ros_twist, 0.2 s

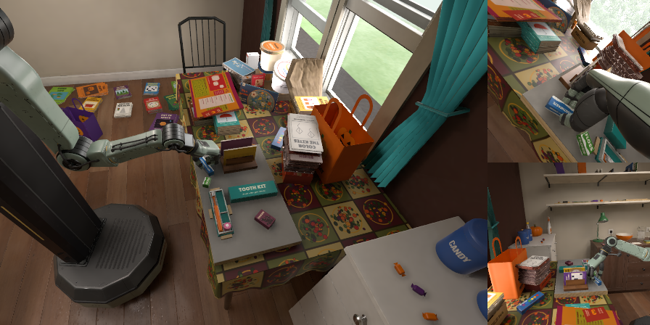R 559 121 845, 0 0 -100, 81 58 0, 21, tips 20 35 148, 30 75 150, 8 75 150, -13 49 74. Base. Camera 669 -566 1655, 5 66 -75, 100 2 8

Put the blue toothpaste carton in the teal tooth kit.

twist: {linear: {x: 0.000, y: 0.000, z: 0.005}, angular: {x: 0.00, y: 0.00, z: 0.00}}
gripper: {position: 0.006}
thumb: {thumb_x: 0.000, thumb_y: 0.000, thumb_z: 0.000}
index: {index_x: 0.000, index_y: 0.000, index_z: 0.000}
middle: {middle_x: 0.000, middle_y: 0.000, middle_z: 0.000}
ring: {ring_x: 0.000, ring_y: 0.003, ring_z: -0.009}
cmd_vel: {linear: {x: 0.000, y: 0.000}, angular: {z: 0.00}}
